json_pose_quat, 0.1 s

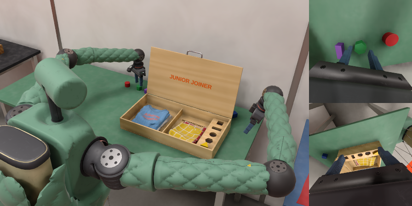R 751 -543 212, -1 34 -94, -100 -3 0, 100. L 1025 303 55, 0 0 -100, 43 90 0, 48. Base. Camera -532 -788 1172, 70 44 -56, 52 -85 0
{"right": {"position": [0.751, -0.543, 0.212], "rotation": [0.121, -0.709, 0.684, 0.123], "gripper": 0.100}, "left": {"position": [1.025, 0.303, 0.055], "rotation": [0.002, -0.219, -0.976, -0.001], "gripper": 0.048}, "base": [0.000, 0.000, 0.000]}

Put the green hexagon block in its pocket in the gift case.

{"right": {"position": [0.752, -0.543, 0.212]}, "left": {"position": [1.025, 0.303, 0.035]}}
